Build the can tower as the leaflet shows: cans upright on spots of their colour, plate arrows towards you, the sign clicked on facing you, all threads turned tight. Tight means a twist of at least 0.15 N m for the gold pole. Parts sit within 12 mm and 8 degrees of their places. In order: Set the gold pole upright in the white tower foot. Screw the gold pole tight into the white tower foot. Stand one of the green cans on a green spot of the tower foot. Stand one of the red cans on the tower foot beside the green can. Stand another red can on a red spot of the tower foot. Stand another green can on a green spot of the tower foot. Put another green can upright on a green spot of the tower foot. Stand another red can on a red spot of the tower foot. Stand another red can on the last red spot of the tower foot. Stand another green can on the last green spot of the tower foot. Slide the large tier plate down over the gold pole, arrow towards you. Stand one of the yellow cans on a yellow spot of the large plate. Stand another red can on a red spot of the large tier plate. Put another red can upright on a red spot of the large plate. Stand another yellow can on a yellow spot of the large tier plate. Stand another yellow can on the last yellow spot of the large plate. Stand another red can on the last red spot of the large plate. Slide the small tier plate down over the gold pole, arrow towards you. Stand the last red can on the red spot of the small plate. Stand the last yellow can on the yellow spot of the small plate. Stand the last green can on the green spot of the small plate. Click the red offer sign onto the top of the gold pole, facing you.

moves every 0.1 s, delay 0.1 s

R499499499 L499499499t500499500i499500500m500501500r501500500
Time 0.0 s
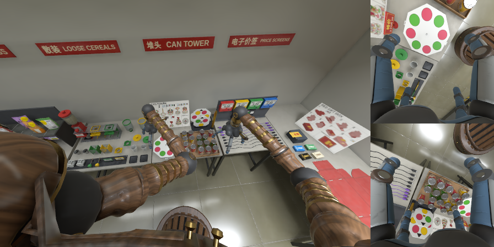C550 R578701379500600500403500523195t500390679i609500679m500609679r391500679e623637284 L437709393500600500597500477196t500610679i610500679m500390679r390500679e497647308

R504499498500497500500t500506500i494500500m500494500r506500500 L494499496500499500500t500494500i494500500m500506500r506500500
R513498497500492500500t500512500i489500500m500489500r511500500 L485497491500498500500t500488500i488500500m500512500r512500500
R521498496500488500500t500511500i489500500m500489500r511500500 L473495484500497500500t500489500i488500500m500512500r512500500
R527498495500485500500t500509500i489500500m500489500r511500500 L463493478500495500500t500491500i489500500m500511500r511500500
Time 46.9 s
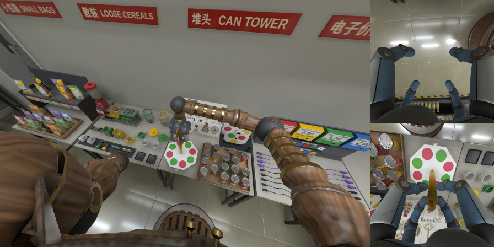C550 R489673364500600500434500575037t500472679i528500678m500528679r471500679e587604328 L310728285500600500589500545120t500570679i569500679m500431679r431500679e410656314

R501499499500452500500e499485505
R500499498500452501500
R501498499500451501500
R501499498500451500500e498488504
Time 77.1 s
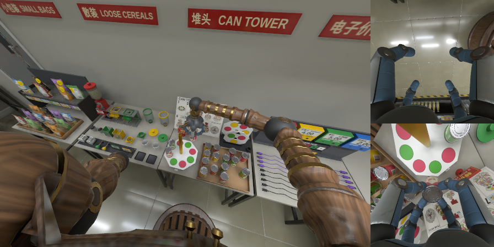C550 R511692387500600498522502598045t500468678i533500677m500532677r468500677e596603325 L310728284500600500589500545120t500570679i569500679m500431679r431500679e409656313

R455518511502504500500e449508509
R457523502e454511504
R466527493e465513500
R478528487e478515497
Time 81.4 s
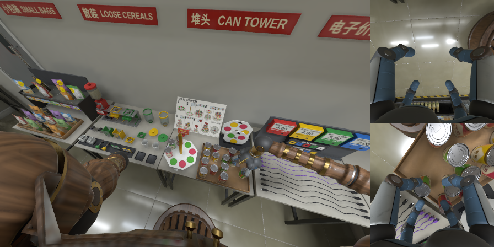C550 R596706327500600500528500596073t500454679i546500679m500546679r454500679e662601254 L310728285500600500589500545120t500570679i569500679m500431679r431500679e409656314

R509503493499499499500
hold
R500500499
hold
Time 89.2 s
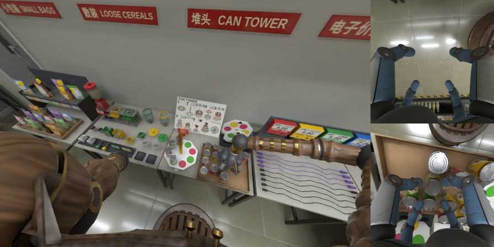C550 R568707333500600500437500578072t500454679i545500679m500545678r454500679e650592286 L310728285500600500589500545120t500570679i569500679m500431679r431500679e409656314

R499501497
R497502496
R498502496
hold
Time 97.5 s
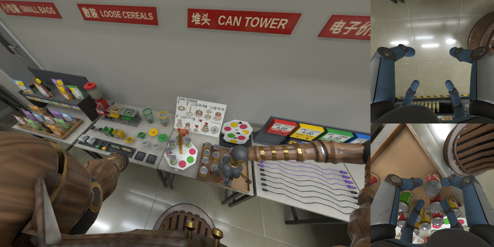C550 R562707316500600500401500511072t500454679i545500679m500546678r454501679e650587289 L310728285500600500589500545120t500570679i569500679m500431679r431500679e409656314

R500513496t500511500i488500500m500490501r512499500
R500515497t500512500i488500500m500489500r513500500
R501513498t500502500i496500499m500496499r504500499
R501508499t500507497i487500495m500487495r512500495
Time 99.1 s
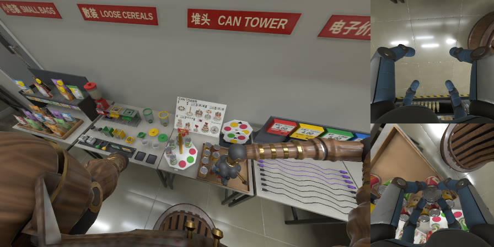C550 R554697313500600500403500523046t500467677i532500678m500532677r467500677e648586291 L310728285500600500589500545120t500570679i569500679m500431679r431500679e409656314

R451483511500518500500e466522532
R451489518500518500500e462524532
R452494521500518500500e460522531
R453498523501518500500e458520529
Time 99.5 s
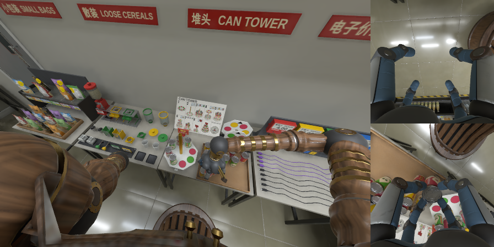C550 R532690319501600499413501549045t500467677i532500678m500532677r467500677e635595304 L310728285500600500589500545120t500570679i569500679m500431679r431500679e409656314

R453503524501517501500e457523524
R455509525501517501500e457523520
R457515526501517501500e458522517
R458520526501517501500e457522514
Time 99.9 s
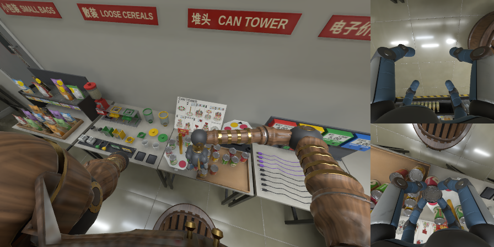C550 R509694332500600499431501573045t500467677i532500678m500532677r467500677e611607317 L310728285500600500589500545120t500570679i569500679m500431679r431500679e410656314

R460524524501516501500e458522511
R466526520501514500500i474499486m501476488r526501486
R474526516502511500500
R485522509502506501500
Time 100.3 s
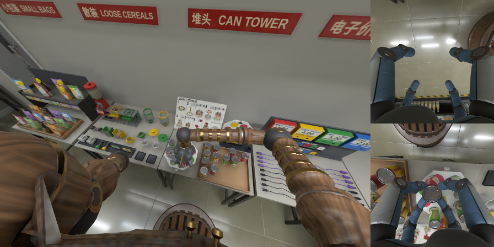C550 R494706341501600499449502586045t500467677i532500678m500532677r467500677e594616320 L310728285500600500589500545120t500570679i569500679m500431679r431500679e410656314

R495518503
R501510501
R502502500501500501500
hold
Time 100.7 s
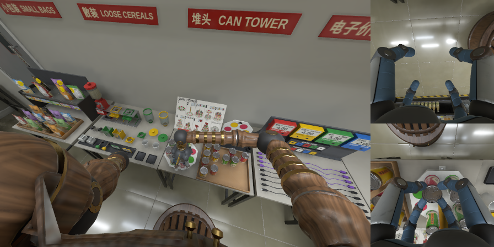C550 R492710342500600499450501587045t500467677i532499677m500532677r467500677e592619320 L310728285500600500589500545120t500570679i569500679m500431679r431500679e410656314

hold
Rt500508496i486500494m500488495r514501494
Rt500501500i499500500m500499500r501500500
Rt500499500i501500500m500501500r499500500
R501500499t500499500i501500500m500501500r499500500
R502493499t500498500i502500500m500502500r499500500
R504484497t500498500i502500500m500502500r498500500e504490504
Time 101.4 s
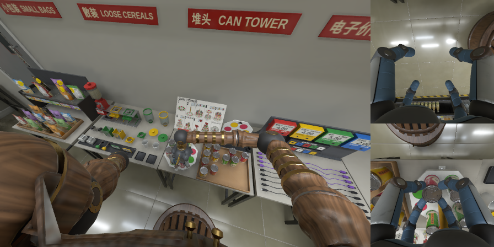C550 R492710342500600500451500587049t500465678i534499678m500534677r465500678e592619320 L310728285500600500589500545120t500570679i569500679m500431679r431500679e410656314

R512479492500498500500t500491500i511500500m500510500r490500500
R522480487500497500500t500491501m500510501r490500501
R532485493500497500500i509501501
R540490504500498500500t500497501m500504501
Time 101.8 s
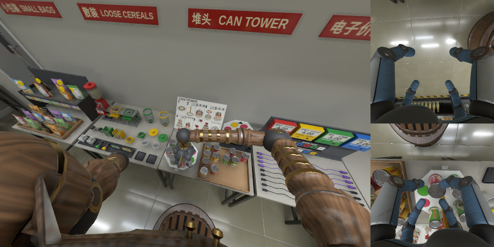C550 R497703339500600500449500586065t500457678i542499678m500542678r458500678e599615319 L310728285500600500589500545120t500570679i569500679m500431679r431500679e410656314

R545495514m500502501r498500500e534487489
R548498520t500499500e532485489
R548500524r499500500
R548501525
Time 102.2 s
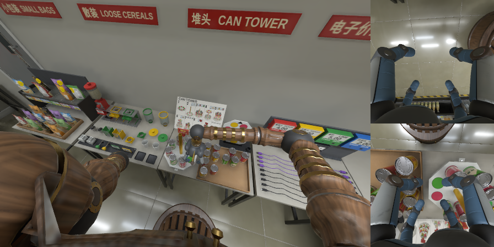C550 R518700346500600500447500585072t500454679i546500679m500546679r454500679e617609312 L310728285500600500589500545120t500570679i569500679m500431679r431500679e409656314

R548501525
R547502525e521491488
R546505526500501500500e518491490
R546506526500502499500e515494490
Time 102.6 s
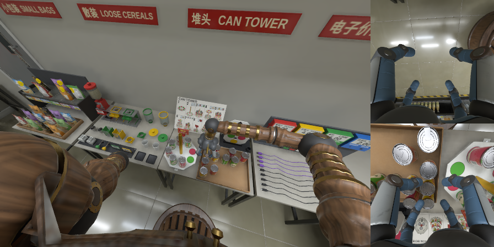C550 R539701357499600500447500585072t500454679i546500679m500546679r454500679e628605306 L310728285500600500589500545120t500570679i569500679m500431679r431500679e409656314

R543508524500502499500e512497491
R538510521501502500500e508499493
R529511516501502500500
R519508510
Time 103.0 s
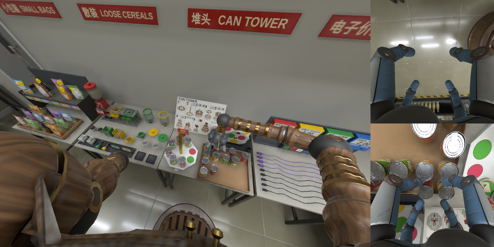C550 R555705367500600499449500586072t500454679i546500679m500546679r454500679e631604303 L310728285500600500589500545120t500570679i569500679m500431679r431500679e409656314

R509504504
hold
hold
hold
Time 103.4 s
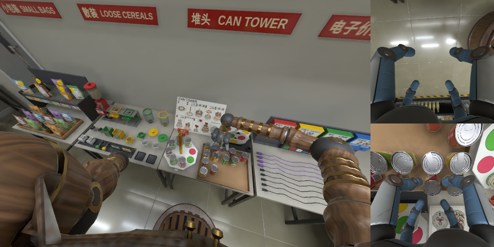C550 R560707370500600500450500587072t500454679i546500679m500546679r454500679e632605301 L310728285500600500589500545120t500570679i569500679m500431679r431500679e409656314

R500507497t500503500i497500500m500497500r502500500
R499514496t500509500i492500500m500491500r508500500
R499515497t500512500i488500500m500488500r511500500
R500512498t500507500i489500500m500489500r512500500
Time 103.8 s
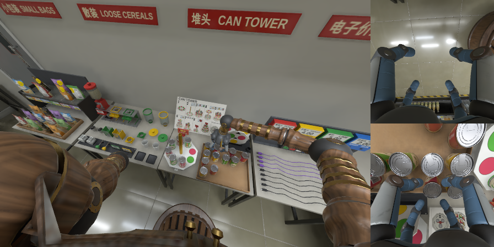C550 R559711369500600500450500587061t500460679i542500679m500541679r458500679e631608301 L310728285500600500589500545120t500570679i569500679m500431679r431500679e409656314

R500508498500501500500t500505500i495500500m500494500r505500500
Rt500501500i499500500m500499500r501500500
Rt500508497i490500496m500489495r510500496
Rt500515493i480500490m500479489r521500490
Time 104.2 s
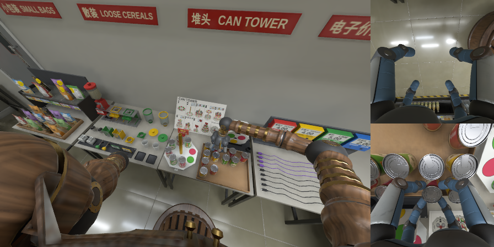C550 R559714369500600500451500587048t500466679i534500679m500534679r465500679e630609301 L310728285500600500589500545120t500570679i569500679m500431679r431500679e409656314

Rt500518491i476500487m500474486r525500487
R501497499t500516492i478500489m499476488r523500488
R501489499t500517492i477500489m499475488r524500488
R501479499500499500500t500518491i475500487m499474487r525500487e504487503
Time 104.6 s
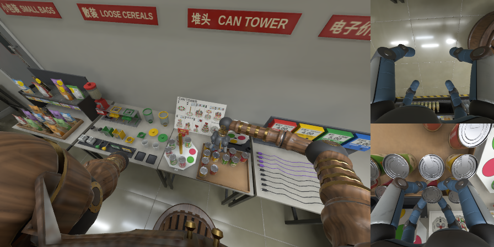C550 R559713369500600500451500587045t500467678i532500678m500532678r467500678e631609301 L310728285500600500589500545120t500570679i569500679m500431679r431500679e409656314

R501467499500498500500m499473486r526500487e506480505
R499458499500496500500e507477505
R495458499500492500500e504478506
R488464499500489500500e498480510
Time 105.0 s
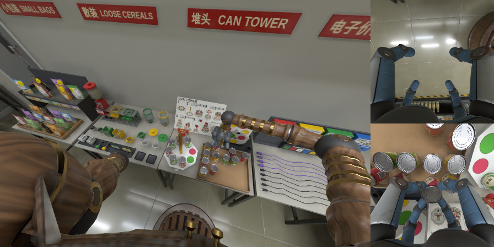C550 R559699369500600500447500585045t500467678i532500677m500532678r467500678e634601302 L310727285500600500589500545120t500570679i569500679m500431679r431500679e409656314

R475474499500486500500e488485517
R463484499499485500500e479492522
R455493500500484500500e471498525
R452501499500484500500e467502525
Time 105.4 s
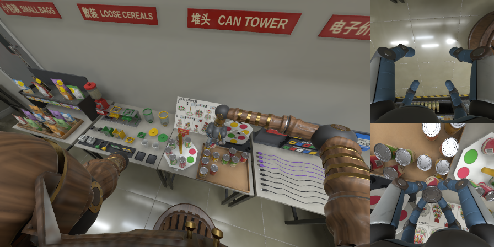C550 R543689369500600500428500569045t500467678i532500677m500532678r467500678e626595311 L310728285500600500589500545120t500570679i569500679m500431679r431500679e409656314

R452509498500484500500e465506523
R454515497500484501500e463510521
R458522497500484501500e464513517
R461527496501485501500e465515514
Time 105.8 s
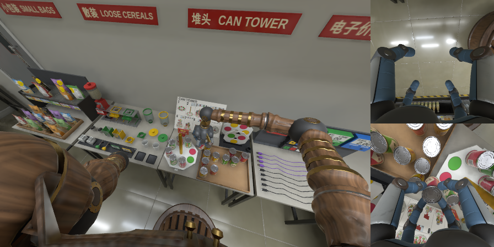C550 R525695369500600499415501552045t500467678i532500677m500532678r467500678e615597318 L310728285500600500589500545120t500570679i569500679m500431679r431500679e409656314

R469529496501488501500
R478528497501491500500
R489523498
R497515499501499501500
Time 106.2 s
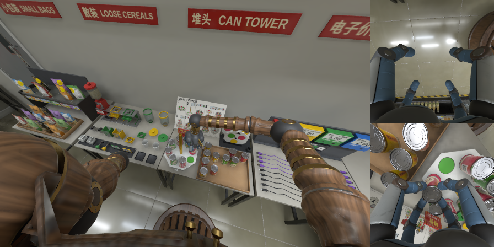C550 R513708368501600500407501537045t500467678i532500677m500532678r467500678e602604323 L310728284500600500589500545120t500570679i569500679m500431679r431500679e410656313

R501507498
hold
R501500499500500500500
hold
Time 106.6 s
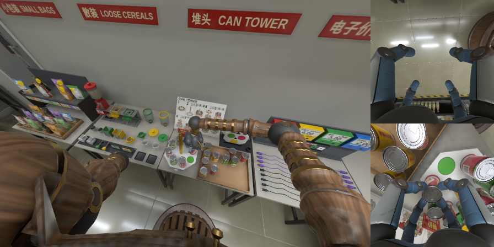C550 R512711368500600500407500537045t500468678i532500677m500532678r467500678e600607322 L310728285500600500589500545120t500570679i569500679m500431679r431500679e409656314

hold
Rt500514494i481501491m499480491r520500491
Rt500505498i493500497m500493497r507500497
Rt500499500i501500500m500501500r499500500
R501499499t500499500i501500500m500501500r499500500
R501493499t500498500i501500500m500501500r499500500
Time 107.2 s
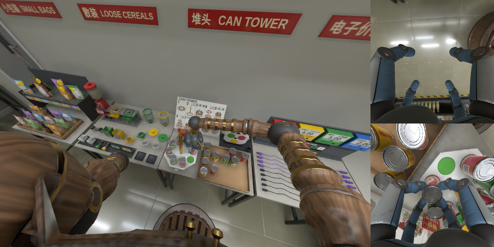C550 R512710368500600500407500537049t500466678i534500678m500535678r465500678e600607322 L310728285500600500589500545120t500570679i569500679m500431679r431500679e410656314

R503485497t500498500i502500500m500501500r498500500e503490503
R508480492t500494500i506500500m500506500r494500500
R515480484t500490500i511500500m500512500r490500500
R524482476t500491500m500510500
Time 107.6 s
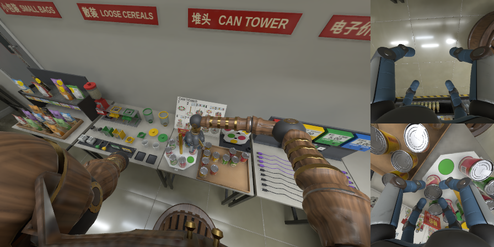C550 R516703365500600500407500537061t500460678i539500678m500540678r460500678e606602321 L310728284500600500589500545120t500570679i569500679m500431679r431500679e410656313

R531485470i507500501
R534488466r497500501e535491482
R534491466e535490480
R532493468e531493480
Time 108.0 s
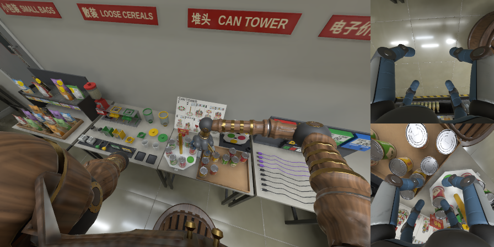C550 R527698353500600501407499537072t500455678i546500679m500546678r454500679e618599315 L310728285500600500589500545120t500570679i569500679m500431679r431500679e409656314

R528495471e527495481
R522497478
R515498485
R507499492
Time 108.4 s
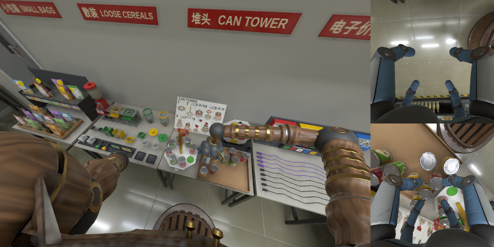C550 R539696342500600500407499537072t500454678i546500679m500546678r453500679e632596305 L310727285500600500589500545120t500570679i569500679m500431679r431500679e409656314

R502499497
hold
hold
Rt500499501i501500500
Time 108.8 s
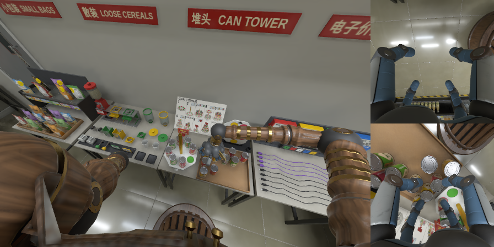C550 R539696341500600500407500537072t500454678i546500679m500546678r453500679e633596305 L310728285500600500589500545120t500570679i569500679m500431679r431500679e409656314

Rt500490503i514500503m500509503r486500503
Rt500474506i540500506m500530506r458500504
Rt500455503i572500495m500549503r425500493
Rt500448497i575500483m500552497r419500478
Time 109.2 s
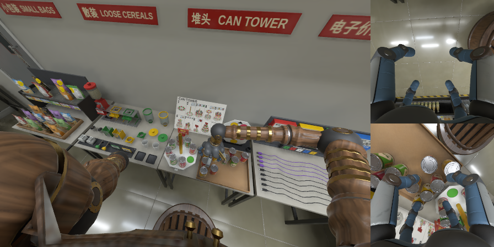C550 R539696341500600500407500537126t500428684i585500685m500573685r414500684e633596305 L310727285500600500589500545120t500570679i569500679m500431679r431500679e409656314

Rt500464495m500536494r442500475
Rt500482496
Rt500493498i515500489r489500491
Ri512500490
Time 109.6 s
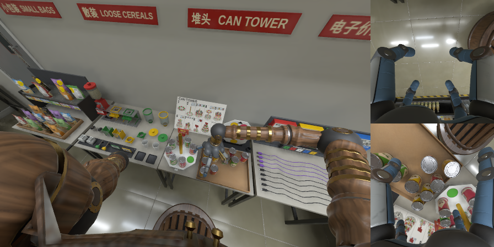C550 R539696341500600500407500537195t500392679i635500667m500608679r357500660e633596305 L310727285500600500589500545120t500570679i569500679m500431679r431500679e409656314

Rt500499500
Rt500507500m500493501
Rt500530508m500479505
Rt500533508m500479505
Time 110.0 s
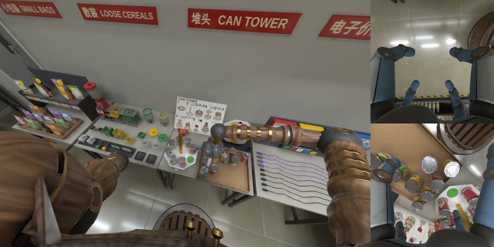C550 R539696341500600500407500537182t500400681i645500658m500601680r354500658e633596305 L310727285500600500589500545120t500570679i569500679m500431679r431500679e409656314

Rt500533506m500479504
Rt500525501m500479502
Rt500517499m500479501
Rt500513498m500479500
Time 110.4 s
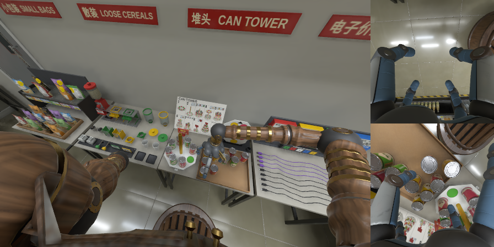C550 R539696341500600500407500537117t500438687i646500658m500574684r354500658e633596305 L310727285500600500589500545120t500570679i569500679m500431679r431500679e409656314

Rt500512497m500479499
Rt500513495m500480498
Rt500513494m500484497
Rm500489497
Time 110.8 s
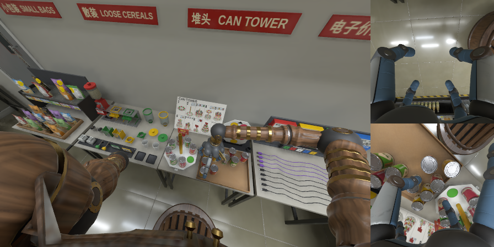C550 R539696341500600500407500537081t500452682i646500658m500553683r354500658e633596305 L310727285500600500589500545120t500570679i569500679m500431679r431500679e409656314

Rm500492497
Rm500495497
R503500499500502500500t500497500m500500498
R510502501500506500500t500496500m500503499
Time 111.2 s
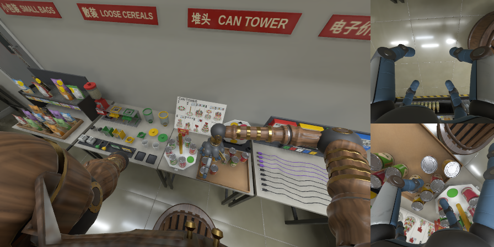C550 R540696341500600500407500538066t500457679i646500658m500543679r354500658e633596305 L310727285500600500589500545120t500570679i569500679m500431679r431500679e409656314

R517504502500511500500
R522505503500515500500
R524506504500517500500
R525506505500517500500e512504485
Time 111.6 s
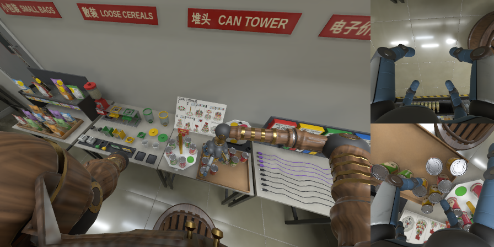C550 R547698343500600499415500553073t500454679i646500658m500546679r354500658e637598301 L310727285500600500589500545120t500570679i569500679m500431679r431500679e409656314

R525506505501517500500
R524506505501518500500
R525507504500518500500
R525508504500517500500
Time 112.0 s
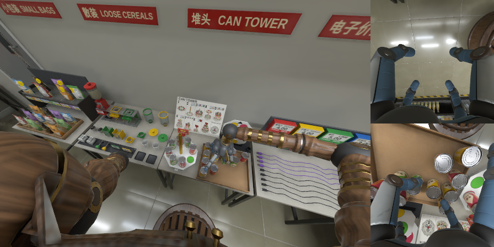C550 R557701345500600500433500574073t500453679i646500658m500546679r354500658e642601293 L310728285500600500589500545120t500570679i569500679m500431679r431500679e409656314

R524508504500517500500
R524509504500517499500e507506487
R523508504500516499500e506505489
R518507502501513500500e504505490
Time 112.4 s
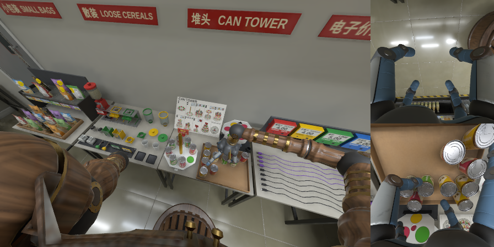C550 R568705348500600499455501589073t500453679i646500658m500546679r354500658e646604286 L310728285500600500589500545120t500570679i569500679m500431679r431500679e409656314

R513505501501509500500
hold
R501500499500501500500
hold
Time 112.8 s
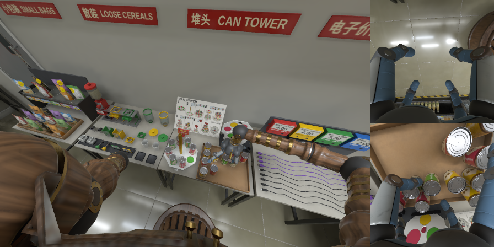C550 R572707348500600500465500594073t500453679i646500658m500546679r354500658e647606283 L310728285500600500589500545120t500570679i569500679m500431679r431500679e409656314

hold
R501507498t500505500m500495500
R501514497t500511500m500490500
R500516497t500513500m500488500
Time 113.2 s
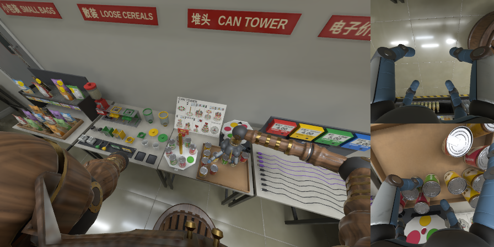C550 R572710348500600500465500594068t500456679i646500658m500544679r354500658e647607282 L310728285500600500589500545120t500570679i569500679m500431679r431500679e409656314

R500513498t500503499m500496499
R500508499t500509496i496500503m500487495r504500503
Rt500515493i494500505m500478490r507500506
Rt500521491i492500506m500472487r508500506
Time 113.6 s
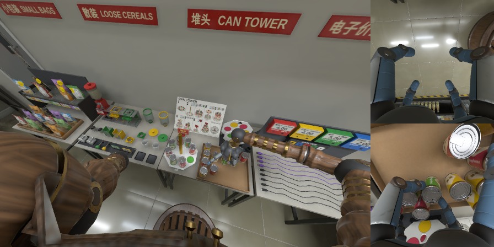C550 R572715348500600500465500594048t500466678i644500659m500533677r357500660e646610282 L310728285500600500589500545120t500570679i569500679m500431679r431500679e409656314

Ri492500506r508500506
Ri492500506r508500506
R501497499i492500505r508500505
R501489499i492500505r508500505
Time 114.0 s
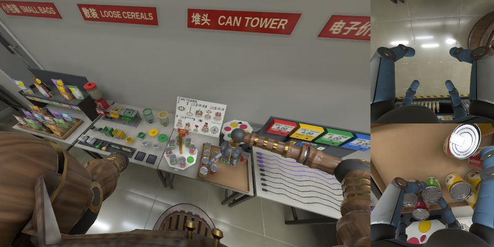C550 R572714348500600500465500594045t500468678i634500666m500532677r366500667e646610282 L310728285500600500589500545120t500570679i569500679m500431679r431500679e409656314

R500478499i492500505m500474487r508500505
R499464498i493500504r508500505e506481504
R497455497i493500504r509500505e507476506
R489456495500498500500i494500504r509500504e503479509
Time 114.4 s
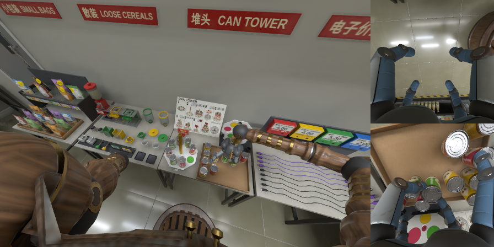C550 R571700347500600500465500594045t500468678i624500672m500533677r377500674e649603282 L310728285500600500589500545120t500570679i569500679m500431679r431500679e409656314

R479462493i495500503e497484514
R466473495500497500500i494500503r504500502
R456483498500496500500
R450491502499496500500
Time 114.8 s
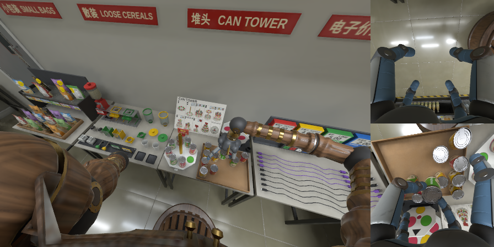C550 R560688346500600500461500592045t500468678i618500676m500533677r383500676e647598288 L310727285500600500589500545120t500570679i569500679m500431679r431500679e409656314

R448496505499496500500e465506538
R447501505500496500500e462506537
R448505504501497500500e461508533
R450509504501497501500e460512528
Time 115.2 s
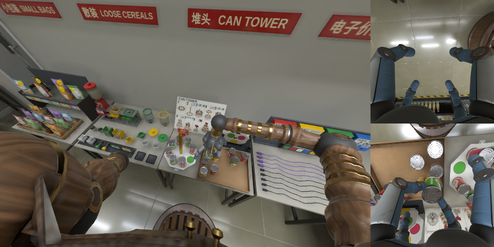C550 R537688348501600499456501590045t500468678i617500676m500533677r384500677e632601303 L310728285500600500589500545120t500570679i569500679m500431679r431500679e409656314

R451514504500497501500e459514525
R454522504500497501500e459517521
R459529503501497501500e461518516
R469532501
